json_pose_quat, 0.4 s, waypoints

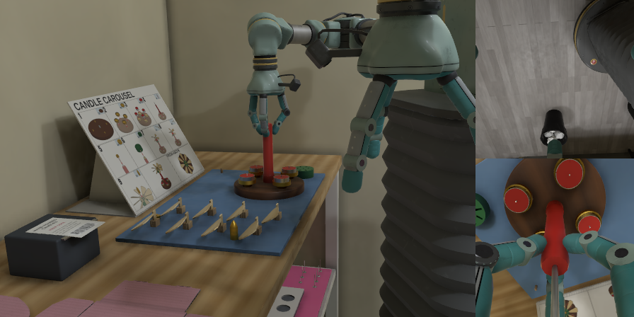R 340 -465 163, 0 0 -100, 99 15 0, 18, tips 0 -17 145, 15 9 145, -14 8 145. L 348 289 255, 0 0 -100, 0 -100 0, 142, tips 0 82 147, 71 -41 147, -71 -41 147. Base. Camera 590 781 389, -13 -96 -23, -99 15 -4
{"right": {"position": [0.340, -0.465, 0.163], "rotation": [0.001, -0.653, -0.757, 0.000], "gripper": 0.018, "thumb": [0.000, -0.017, 0.145], "index": [0.015, 0.009, 0.145], "middle": [-0.014, 0.008, 0.145]}, "left": {"position": [0.348, 0.289, 0.255], "rotation": [0.000, 1.000, 0.000, -0.001], "gripper": 0.142, "thumb": [0.000, 0.082, 0.147], "index": [0.071, -0.041, 0.147], "middle": [-0.071, -0.041, 0.147]}, "base": [0.000, 0.000, 0.000]}

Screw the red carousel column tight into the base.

{"right": {"rotation": [0.001, -0.657, -0.754, 0.000], "gripper": 0.019, "thumb": [0.000, -0.019, 0.145], "index": [0.017, 0.009, 0.146], "middle": [-0.016, 0.009, 0.145]}}
